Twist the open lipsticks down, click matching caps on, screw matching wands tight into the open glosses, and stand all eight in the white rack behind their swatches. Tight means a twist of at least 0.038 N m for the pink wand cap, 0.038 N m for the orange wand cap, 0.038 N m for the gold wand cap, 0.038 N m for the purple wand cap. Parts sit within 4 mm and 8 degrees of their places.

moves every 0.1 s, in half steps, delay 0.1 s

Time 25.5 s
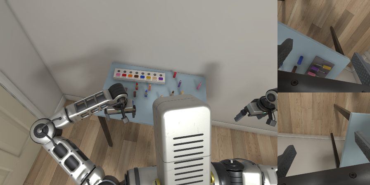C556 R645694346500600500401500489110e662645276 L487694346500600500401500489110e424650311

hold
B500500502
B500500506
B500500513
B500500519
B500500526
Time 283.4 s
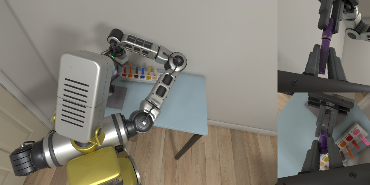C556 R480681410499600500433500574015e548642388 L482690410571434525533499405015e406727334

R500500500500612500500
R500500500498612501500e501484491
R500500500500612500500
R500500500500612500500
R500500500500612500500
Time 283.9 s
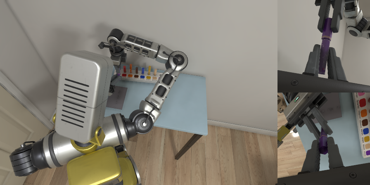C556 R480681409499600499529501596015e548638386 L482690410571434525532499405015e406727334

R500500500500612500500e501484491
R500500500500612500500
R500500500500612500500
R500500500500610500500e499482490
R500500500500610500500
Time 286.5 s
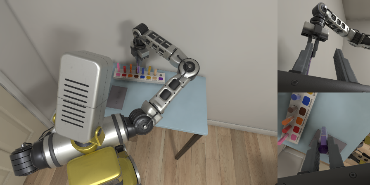C556 R511687429499600500550500413016e561641377 L463686403571435526533499406040e389731326

R612556568501544497500 L484498495
R609556567501544497500
R605564566501542497500
R596572560502542499500e491536522
R570582544504540499500e492540522
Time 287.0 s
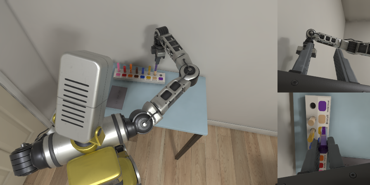C556 R540702446500600499513499401016e563650378 L458685402571434525533499406040e386730324

R541584526503538497500
R515566514501524497500
R504544505500510500500
R498524501
hold
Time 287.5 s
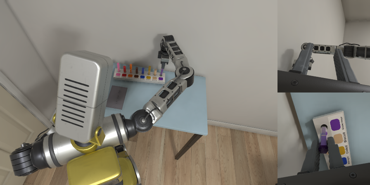C556 R551720453501600500486500401016e561658382 L459685402571434525533499406040e386731324

R498502501
R500500500
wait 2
R500500500
R500502500
R500506500
R500510500
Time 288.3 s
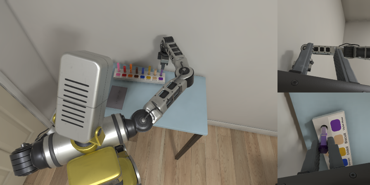C556 R551722453501600500486500401016e561658382 L459685402571434525533499406040e386731324

R500512500
R500512500
R500512500
R500510500
R500510500
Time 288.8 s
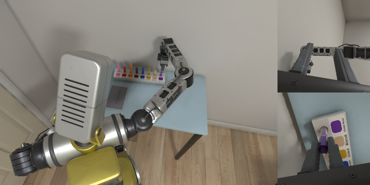C556 R551725453501600500486500401016e561659382 L459685402571434525533499406040e386731324

R500512500
R500512500
R500510500
hold
hold
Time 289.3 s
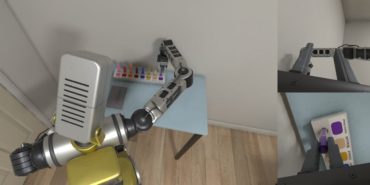C556 R551728453501600500486500401016e561660383 L459685402571434525533499406040e386731324

R500500500500500500514
hold
hold
hold
hold
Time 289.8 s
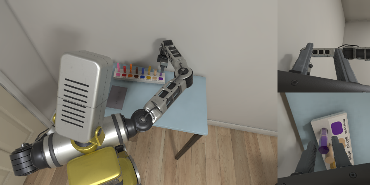C556 R551728453501600500486500401030e561660383 L459685402571434525533499406040e386731324

R500486500
R500466500
R499436498
R497414492
R496400476
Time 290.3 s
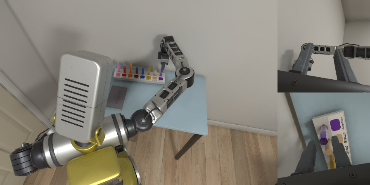C556 R551718452501600500486500401030e562658382 L459685402571434525533499406040e386731324

R495400455
R495414447
R495434447
R496454457 L500500500
R498470469
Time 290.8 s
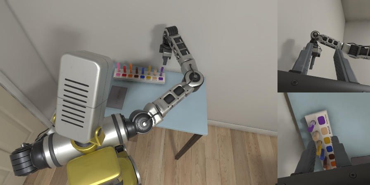C556 R549696441501600501486501401030e568655373 L459685402571434525533499406040e386731324

R497486484
hold
R500500500
hold
hold
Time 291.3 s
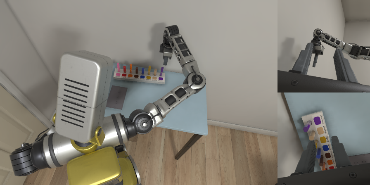C556 R549693438501600500486500401030e570655371 L459685402571434525533499406040e386731324

hold
hold
hold
hold
hold
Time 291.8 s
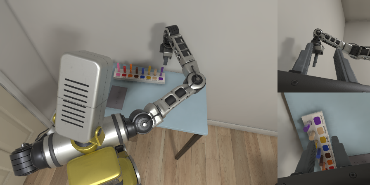C556 R549693438501600500486500401030e570655371 L459685402571434525533499406040e386731324

hold
hold
hold
hold
hold
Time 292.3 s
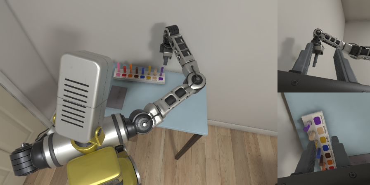C556 R549693438501600500486500401030e570655371 L459685402571434525533499406040e386731324

done
